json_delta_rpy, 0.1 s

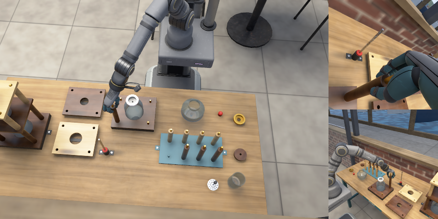R 512 -273 179, 0 0 -100, 77 -64 0, 16, tips 13 24 105, 18 53 105, 3 53 106. Base. Camera 1012 -47 1206, -45 0 -90, -6 100 3

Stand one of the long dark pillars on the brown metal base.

{"arm": {"position": {"x": 0.0, "y": 0.1, "z": -2.3}, "grip": 0.01}}
